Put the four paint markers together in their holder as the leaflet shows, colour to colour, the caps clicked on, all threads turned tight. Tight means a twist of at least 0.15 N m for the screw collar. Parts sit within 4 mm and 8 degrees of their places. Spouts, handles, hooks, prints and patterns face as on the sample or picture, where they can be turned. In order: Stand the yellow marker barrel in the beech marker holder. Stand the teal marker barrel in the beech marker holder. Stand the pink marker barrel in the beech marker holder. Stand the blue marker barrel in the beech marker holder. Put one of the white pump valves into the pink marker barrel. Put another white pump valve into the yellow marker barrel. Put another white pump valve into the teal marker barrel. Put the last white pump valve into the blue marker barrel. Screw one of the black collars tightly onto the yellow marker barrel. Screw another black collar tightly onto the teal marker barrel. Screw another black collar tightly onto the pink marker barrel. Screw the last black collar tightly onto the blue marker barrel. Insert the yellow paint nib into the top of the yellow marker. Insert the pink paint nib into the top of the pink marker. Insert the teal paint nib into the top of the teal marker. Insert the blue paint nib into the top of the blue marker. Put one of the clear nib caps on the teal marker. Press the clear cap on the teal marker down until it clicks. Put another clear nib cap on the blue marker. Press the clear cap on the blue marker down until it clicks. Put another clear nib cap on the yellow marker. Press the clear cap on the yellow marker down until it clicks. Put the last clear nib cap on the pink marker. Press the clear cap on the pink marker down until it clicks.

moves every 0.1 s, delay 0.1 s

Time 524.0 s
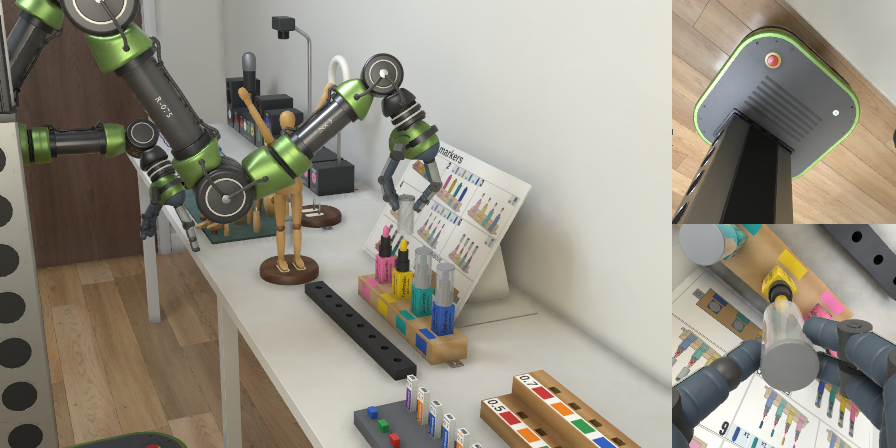C520 R534619604494600502406494534022t500481645i512519646m488520646e451609591 L407668683500600500584500446126t500575645i512426647m488426647e312601663

R497504498
R498505499
R498507499501500500500
R499509499m500493498
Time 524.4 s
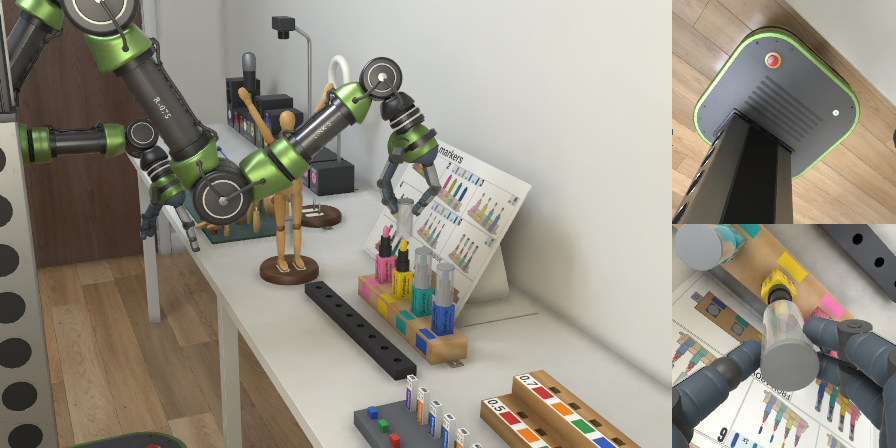C520 R533620603494600502406494534022t500481645i512519646m488520646e449609591 L407668683500600500584500446126t500575645i512426647m488426647e312601663

R499512499
R499514500
R499517500500500499500
R499519500
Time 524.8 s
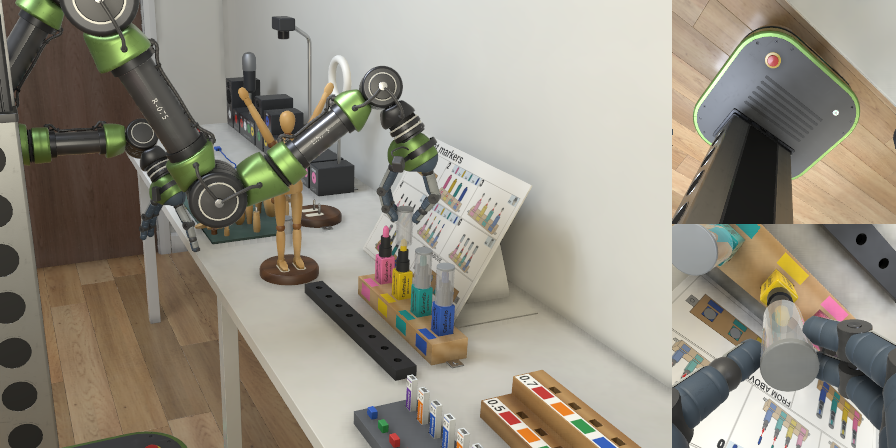C520 R533625603494600503406493534022t500480645i512519646m488520646e448610590 L407668683500600500584500446126t500575645i512426647m488426647e312601663

R499522500
R499522500
R499521500
R499518500
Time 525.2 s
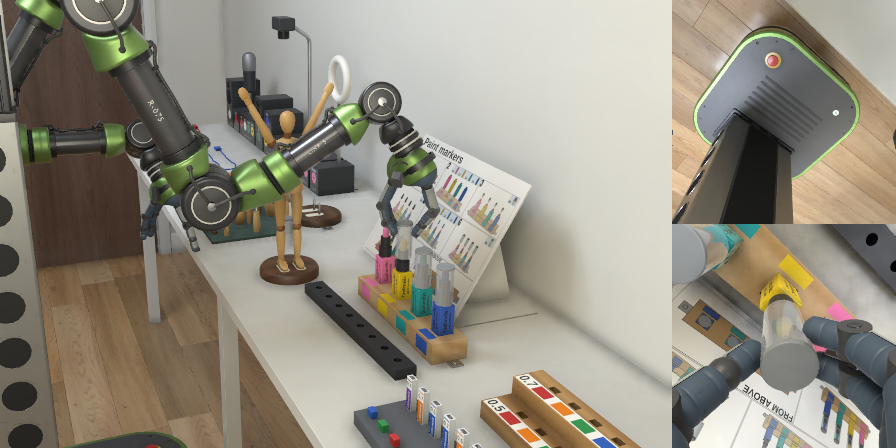C520 R533632603494600503406494534022t500480645i512519646m488520646e445612590 L407668684500600500584500446126t500575645i512426647m488426647e312601663

R499516500
R499512500
R499508500
hold
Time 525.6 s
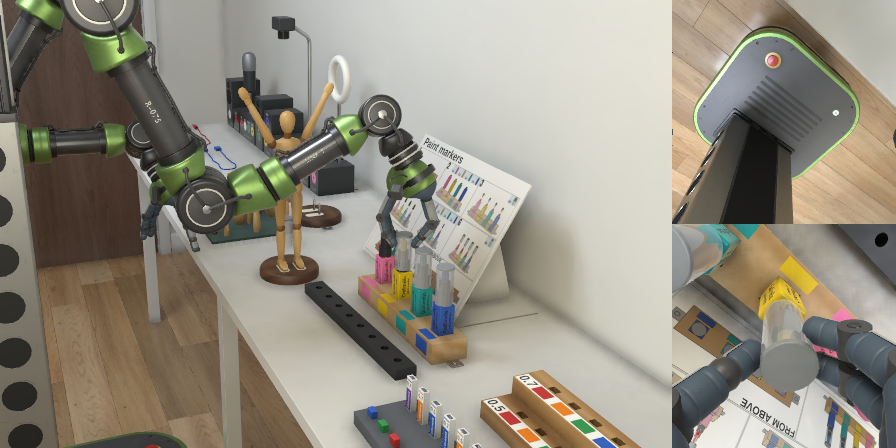C520 R533637603494600503406494534022t500480645i512519646m488520646e443613589 L407668684500600500584500446126t500575645i512426647m488426647e313601663

hold
hold
R499502499t500503499i500497499m500497499
Rt500501500i500499500m500499500
Rt500499500i500502500m500502500
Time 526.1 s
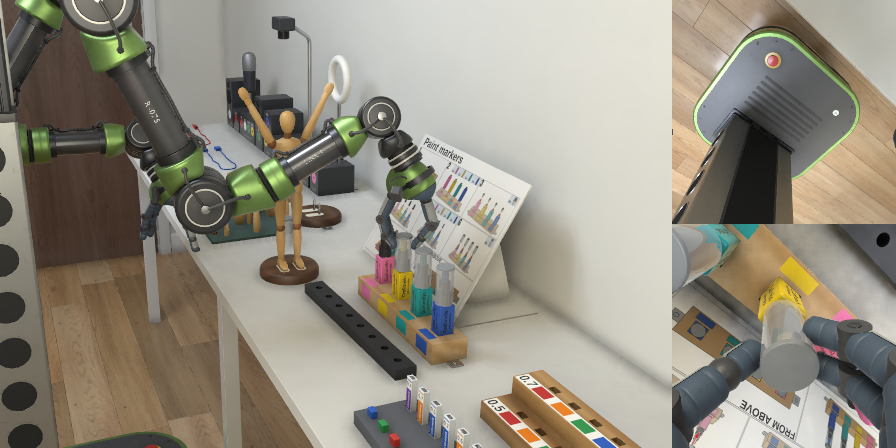C520 R533637603495600503406494534023t500480645i512519646m488520646e442613589 L407668684500600500584500446126t500575645i512426647m488426647e313601663

Rt500497500i500503500m500503500
R499501500t500496500i500504500m500504500
Rt500493500i500506500m500506500
Rm500504500
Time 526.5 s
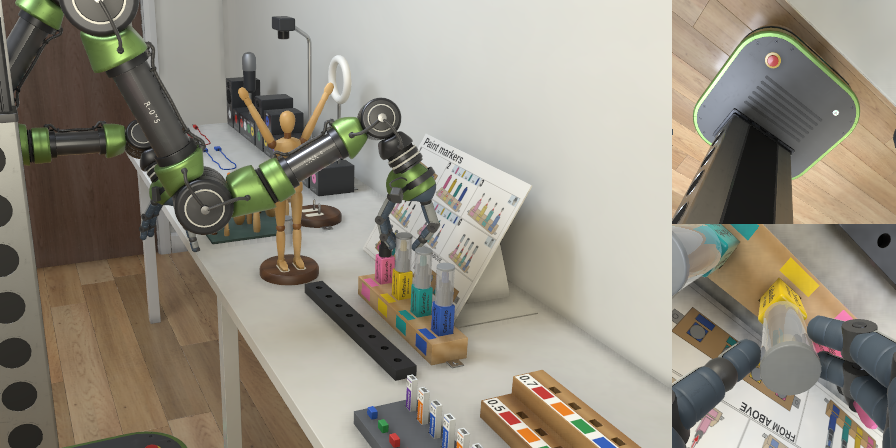C520 R533638603494600503406494534029t500477645i512522646m488523646e442613589 L407668684500600500584500446126t500575645i512426647m488426647e313601663

Rt500496500i500504500
hold
hold
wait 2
R499493500m500501500
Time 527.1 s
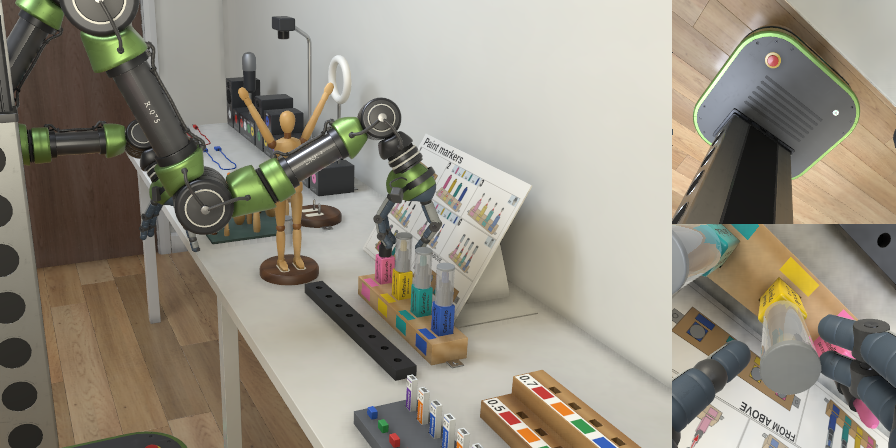C520 R533638603494600503406494534039t500471645i512528647m488527646e442613589 L407668684500600500584500446126t500575645i512426647m488426647e313601663

R499486500
R499480500
R498477500
R496477501
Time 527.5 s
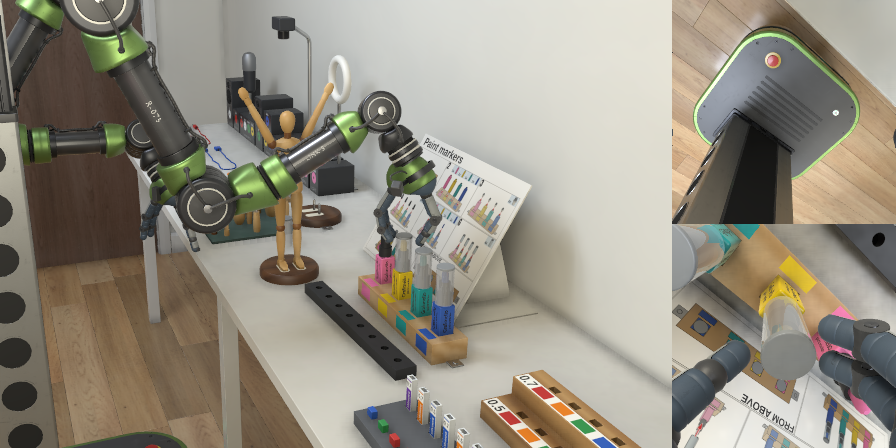C520 R533634603495600503406494534040t500471645i512528647m488528646e443613589 L407668684500600500584500446126t500575645i512426647m488426647e313601663

R492479502
R487485504
R482492505
R481498505499500501500
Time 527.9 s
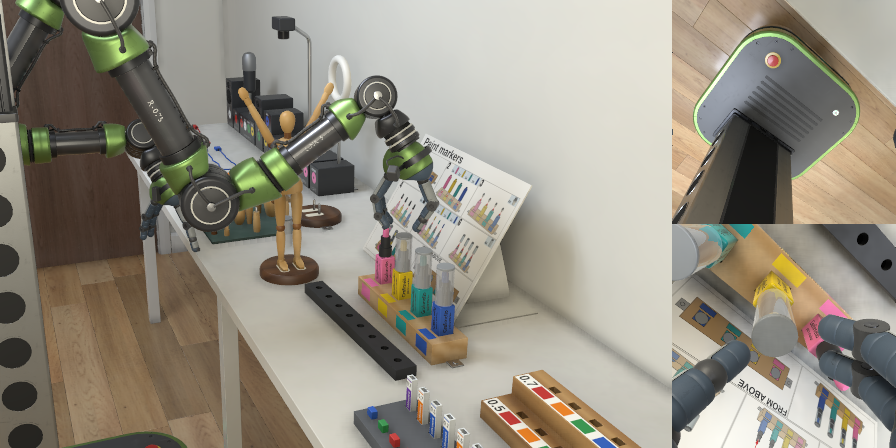C520 R531628604495600503406494534040t500471645i512528647m488528646e444612590 L407668684500600500584500446126t500575645i512426647m488426647e313601663

R483502505
R489504504
R493507502
R497510500
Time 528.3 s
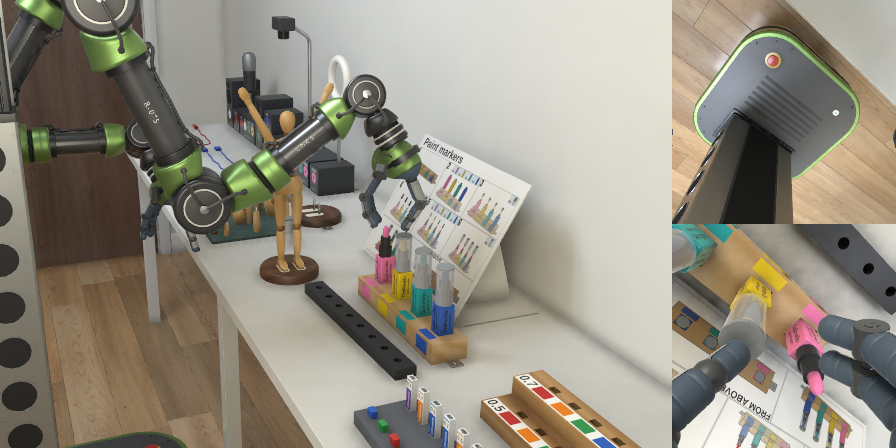C520 R526628606494600502406494534040t500471645i512528647m488528646e441613590 L407668684500600500584500446126t500575645i512426647m488426647e313601663

R498513500
R499514500
R498516500
R498519500t500497501
